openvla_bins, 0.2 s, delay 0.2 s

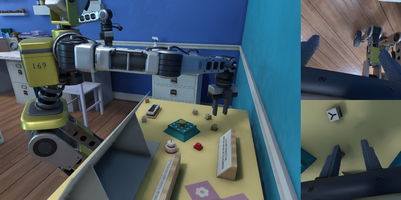R 298 51 886, 1 92 39, 98 -9 20, 37. L -248 -289 1242, 1 92 39, 37 36 -86, 110. Base. Camera 459, -1 -92 -39

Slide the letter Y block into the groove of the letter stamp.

125 123 131 128 126 127 86 128 128 128 128 128 128 255 128 128 128
